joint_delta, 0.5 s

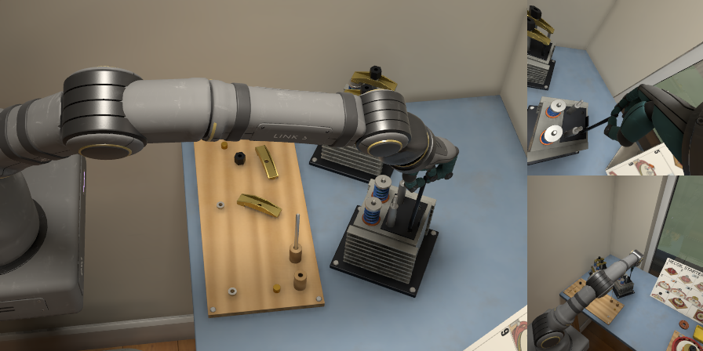R joints 28 50 35 63 -10 40 -27, 664 -35 193, 0 0 -100, 94 35 0, 0, tips 14 31 90, 16 45 92, 5 37 57. Torso joints 579. Base. Camera 355 -720 1071, 8 64 -77, 99 -12 0

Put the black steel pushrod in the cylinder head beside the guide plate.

R500505499504499491499501t500502499i500498499m500500500 B500500500
